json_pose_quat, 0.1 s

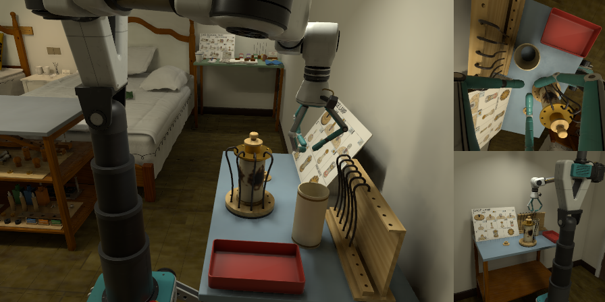R 543 -74 239, 1 0 -100, -97 25 -1, 22, tips 0 -18 168, 15 9 168, -15 9 167. Base. Camera 338 -847 601, 0 91 -42, 100 2 2
{"arm": {"position": [0.543, -0.074, 0.239], "rotation": [0.003, -0.611, 0.792, -0.003], "gripper": 0.022, "thumb": [0.000, -0.018, 0.168], "index": [0.015, 0.009, 0.168], "middle": [-0.015, 0.009, 0.167]}, "base": [0.000, 0.000, 0.000]}

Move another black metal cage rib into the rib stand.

{"arm": {"position": [0.501, -0.041, 0.244], "rotation": [0.000, -0.794, 0.608, -0.001], "gripper": 0.023}}
